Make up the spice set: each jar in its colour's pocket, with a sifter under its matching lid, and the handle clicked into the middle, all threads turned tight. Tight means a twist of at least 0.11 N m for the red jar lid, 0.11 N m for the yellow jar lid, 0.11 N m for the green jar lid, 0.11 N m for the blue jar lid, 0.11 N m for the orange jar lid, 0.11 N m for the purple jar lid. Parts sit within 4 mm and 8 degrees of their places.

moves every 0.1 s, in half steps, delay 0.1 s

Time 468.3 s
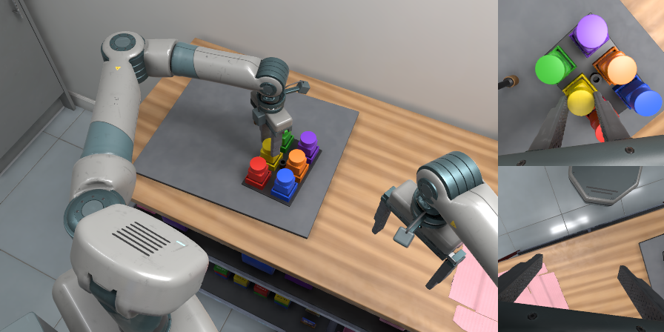C556 R568716344500600500440500580128e599658265 L506767445500600500531499405043e422695456

L500498498502544500500
hold
hold
L500498498500504500500
hold
hold
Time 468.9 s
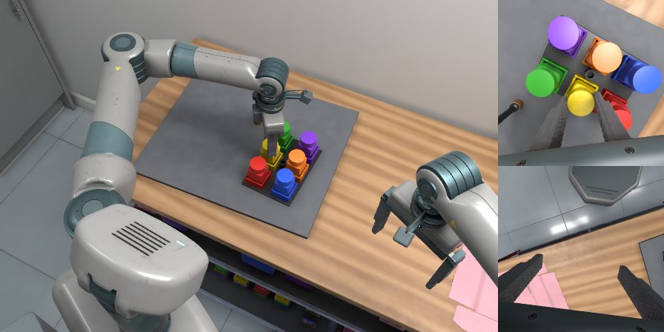C556 R568716344500600500440500580128e599658265 L506767445500600500513500401043e422695456

L500498498500502500510
hold
hold
hold
hold
L497484496
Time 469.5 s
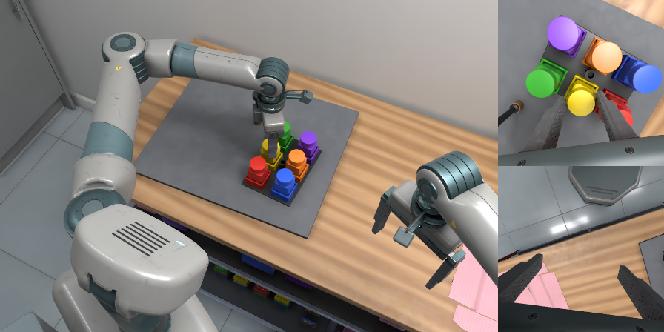C556 R568716344500600500440500580128e599658265 L506767445500600500512500401053e422695456

L498466498500500500497
L497432507500480500500e504470499
L495402519500452500500e498456498
L489394547500418500500
L478408579500392500500
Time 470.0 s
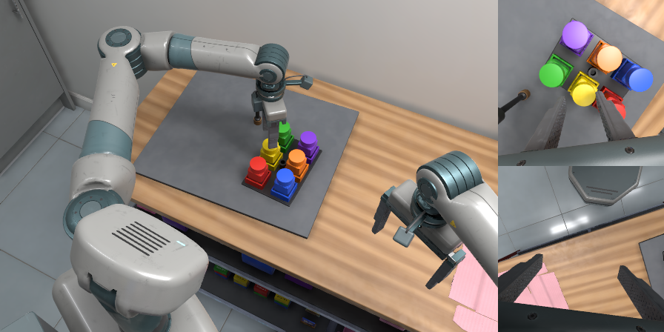C556 R568717344500600500440500580128e599658265 L506753448501600500534500406050e420689456

L470436611500376502500
L464464633500368502500e486484499
L466488631500368502500
L469504616502370500500
L477516586502388502500
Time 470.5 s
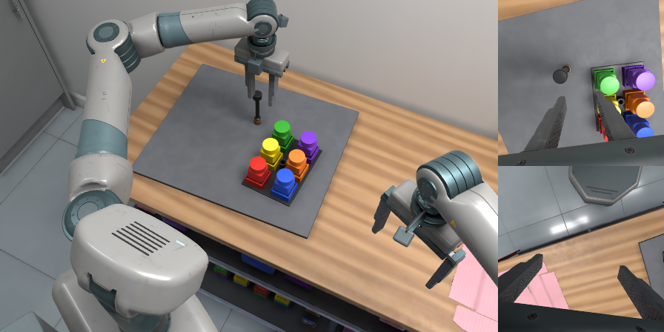C556 R567716344500600500440500580128e599658265 L499745474500600499596500472050e417686455

L484520556504414501500
L493516528502448502500
hold
L498502500502492500500
hold
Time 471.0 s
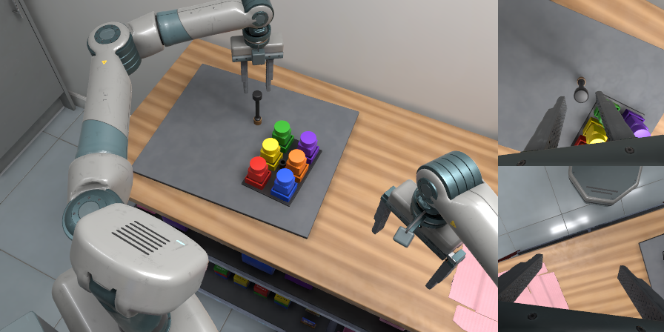C556 R568716344500600500440500580128e599658265 L497749482500600499599500512050e417688455

hold
L500498498
L502504498
L502526498
L502546498
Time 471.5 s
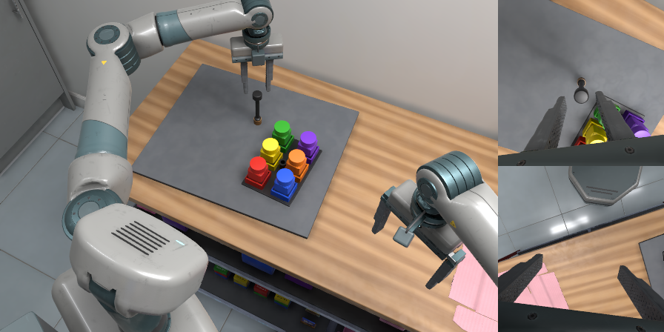C556 R568716344500600500440500580128e599658265 L498750482500600500599500512050e416689455

L500552498
L500542498
hold
L499508496502500500463
hold
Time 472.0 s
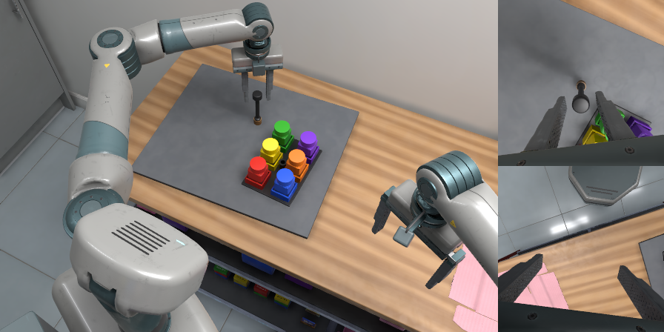C556 R567716344500600500440500580128e599658265 L498758482500600500599500512050e416692456

L499498496500500500500
hold
L500492498
L500478498e504486499
L501454496
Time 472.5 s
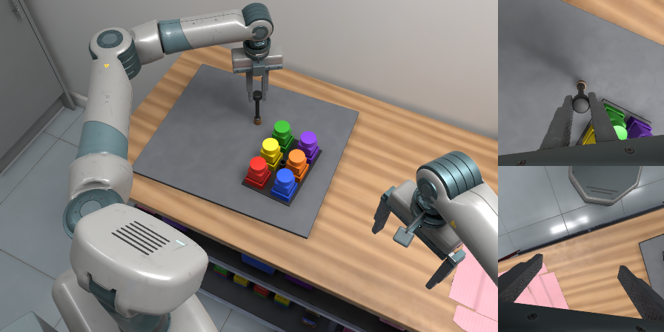C556 R568716344500600500440500580128e599658265 L498758482500600500599500512026e416691456

L504418489
L509394474
L519388450
L530402423
L543428394e536468499
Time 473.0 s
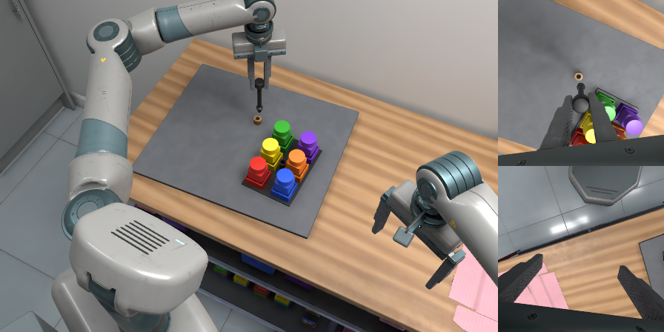C556 R567716344500600500440500580128e599658265 L500739475500600500599500512026e418684455

L554450374e547472499
L556472365e551476499
L555486370
L548496385
L537504407
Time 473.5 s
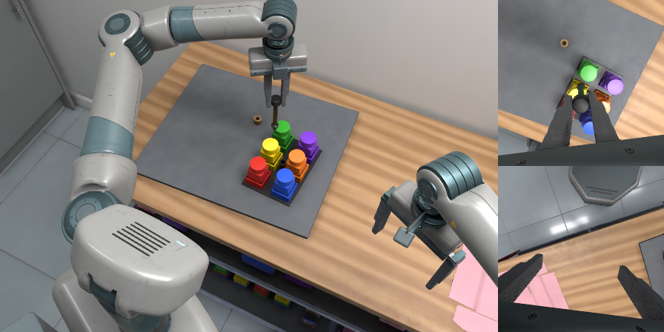C556 R568717344500600500440500580128e599658265 L511732451500600501599500512026e426680455

L526506434
L514506457
L508504476
hold
hold
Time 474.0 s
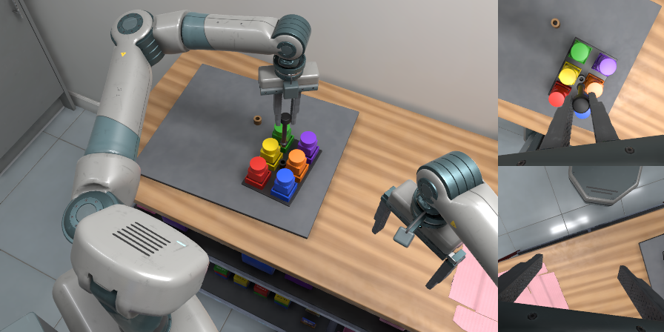C556 R568716344500600500440500580128e599658265 L515734440500600500599500512026e433680455

hold
L500508498
L500522498
L500546498
L500562498
L500570498e501530504
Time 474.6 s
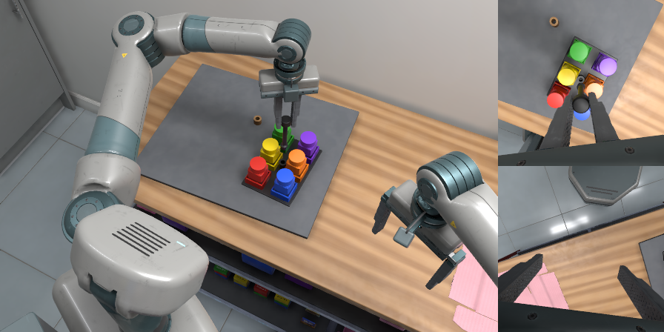C556 R568716344500600500440500580128e599658265 L515739440500600500599500512026e432683455

L500566498e500524502
L500556498
L499546496
L500526498
hold
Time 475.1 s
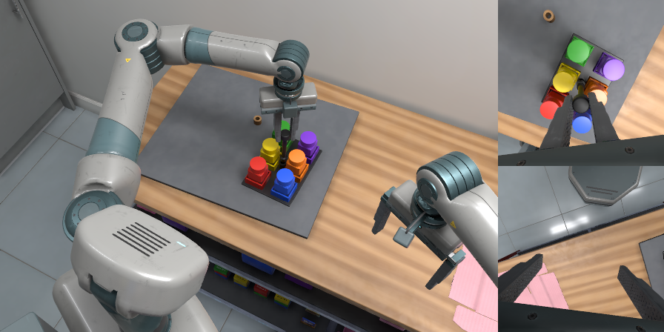C556 R568716344500600500440500580128e599658265 L516752440500600500599500512026e432687456

hold
hold
L499508496
L499518496
L499528496
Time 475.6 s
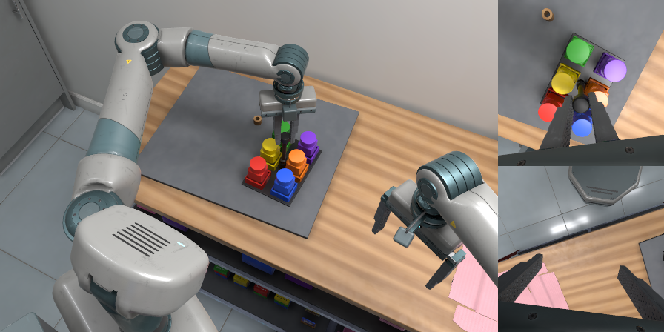C556 R568716344500600500440500580128e599658265 L516753440500600500599500512026e432688456

L500530498
L500528498
L500534498
hold
hold
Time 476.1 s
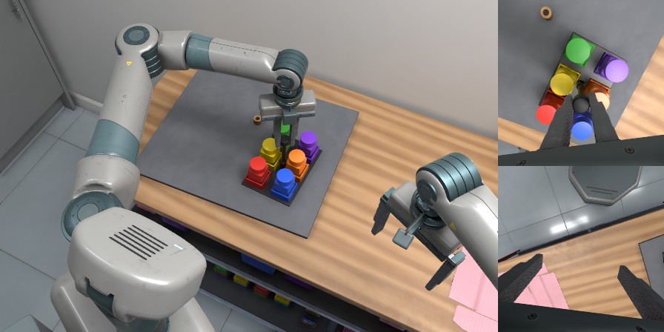C556 R567716343500600500440500580128e599658265 L515756440500600501599500512026e432689456

hold
hold
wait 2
L502518498
L502506498
L502498498
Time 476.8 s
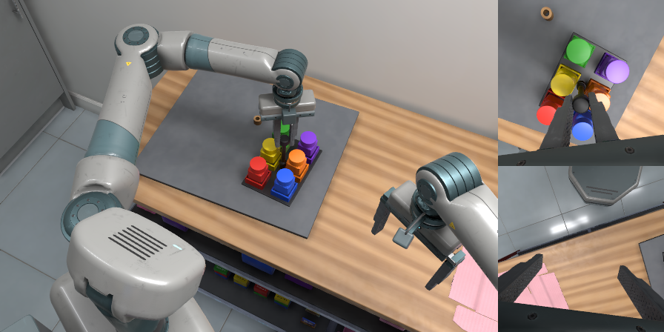C556 R567716344500600500440500580128e599658266 L515756440500600501599500512026e432689456

L502494498
L502492498
hold
hold
hold
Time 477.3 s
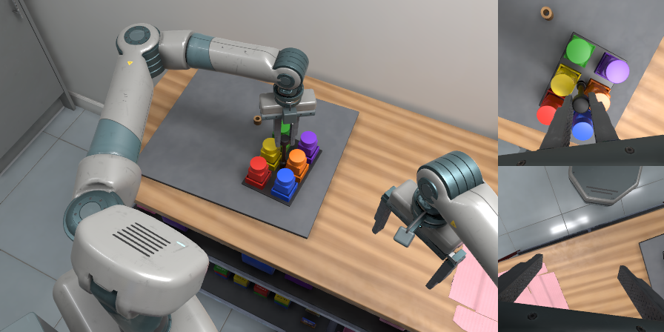C556 R568716344500600500440500580128e599658265 L516756440499600500599501512026e432689456

L501496496
L499498496500500498520
hold
L498500498500500500500
hold
L500498498
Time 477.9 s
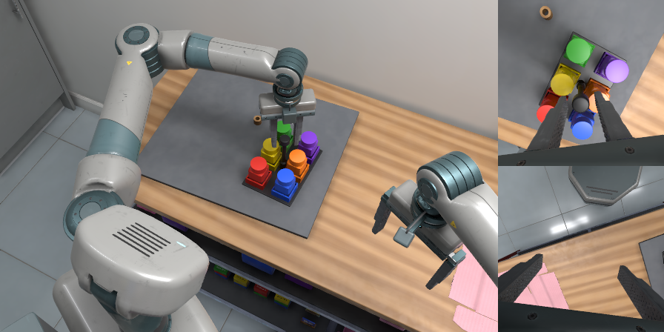C556 R568716344500600500440500580128e599658265 L516755440500600500599500512046e432689456

L500482498
L497458496
L492420489e500464498
L481388477500500500524e497450496
L461376456e481444495
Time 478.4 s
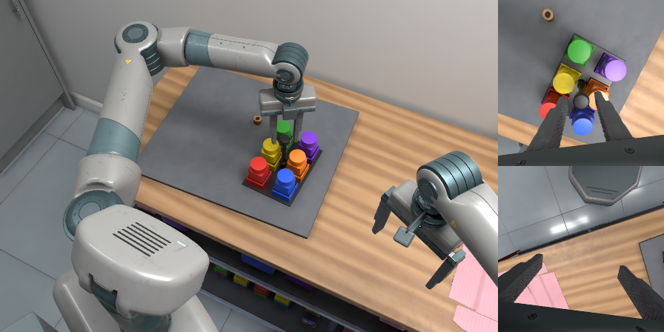C556 R568716344500600500440500580128e599658265 L515750440500600500599500512046e432687456

L441386438e469452496
L429414428e462462495
L432442429
L446474443
L464494460
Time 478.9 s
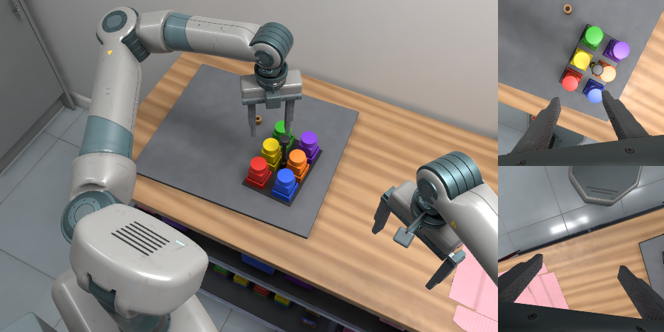C556 R567716344500600500440500580128e599658265 L504729429501600500599499512070e425677455

L479502477
hold
hold
hold
hold
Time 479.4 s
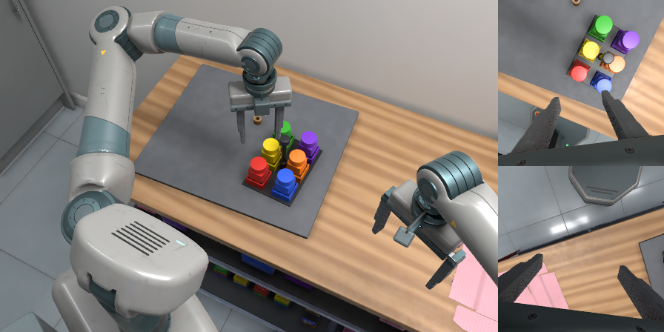C556 R568716344500600500440500580128e599658265 L499728424500600500599500512070e422677455

hold
hold
hold
hold
hold
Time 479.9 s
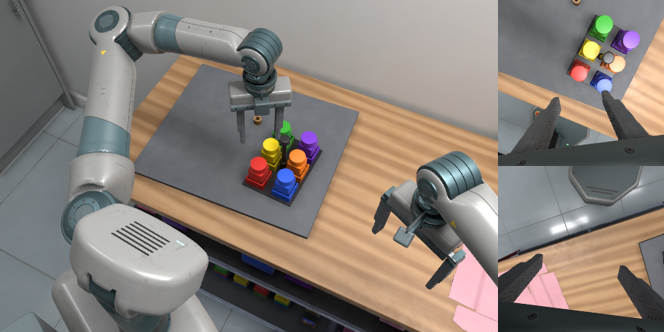C556 R568716344500600500440500580128e599658265 L499728424500600500599500512070e422677455

hold
hold
hold
hold
hold
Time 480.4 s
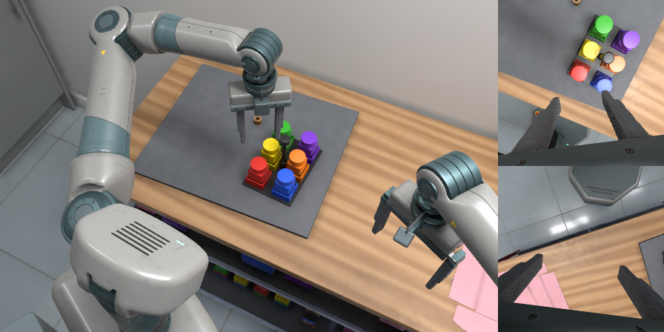C556 R568716344500600500440500580128e599658265 L499728424500600500599500512070e422677455

done
